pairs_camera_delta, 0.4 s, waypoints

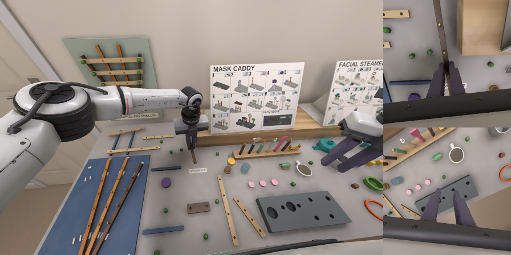R 430 111 386, 0 70 71, 86 36 -36, 30. L -2 87 596, 0 70 71, 98 -15 14, 11. Base. Head -7 45. Camera 548, 0 -71 -71

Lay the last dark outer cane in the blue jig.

R: position x=+0 y=+0 z=+0 rotation rx=+0.0 ry=+0.0 rz=+0.0 | L: position x=-67 y=-4 z=-39 rotation rx=-0.1 ry=-19.3 rz=-21.2 grip=-11
